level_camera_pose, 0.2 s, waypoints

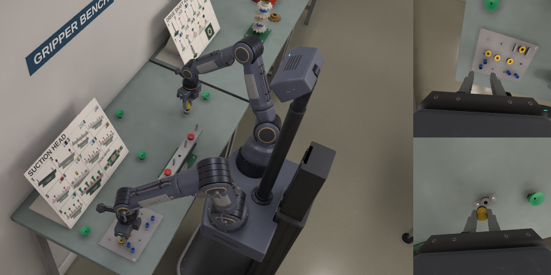R 86 1499 1396, 0 100 1, 68 -1 73, 22. L -109 1438 704, 0 100 0, 26 0 97, 37. Base. Camera 1571, 9 77 63, 99 -12 0
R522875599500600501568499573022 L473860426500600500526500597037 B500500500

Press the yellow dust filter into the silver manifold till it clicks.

R521869589500600501568499573000
